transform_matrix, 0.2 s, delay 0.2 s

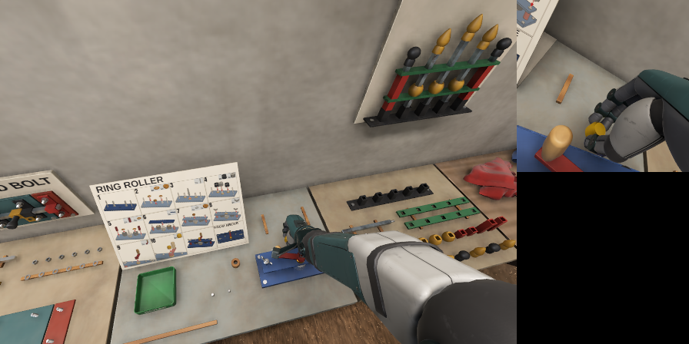R 186 491 93, -9 5 -99, 42 91 1, 13, tips 15 32 124, 24 59 125, 7 62 125. Base. Head 66 49. Camera -28 244 774, 27 60 -76, 91 -41 0
matrix: -0.904 0.417 -0.094 0.186 0.414 0.909 0.048 0.491 0.105 0.005 -0.994 0.093; gripper: 0.013; thumb: 0.015 0.032 0.124; index: 0.024 0.059 0.125; middle: 0.007 0.062 0.125
base: 0.000 0.000 0.000
head: 1.150 0.856

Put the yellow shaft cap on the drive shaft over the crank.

matrix: -0.880 0.465 -0.095 0.194 0.463 0.885 0.049 0.432 0.107 -0.001 -0.994 0.145; gripper: 0.000; thumb: 0.017 0.049 0.119; index: 0.022 0.051 0.123; middle: 0.006 0.054 0.121
head: 1.148 0.856
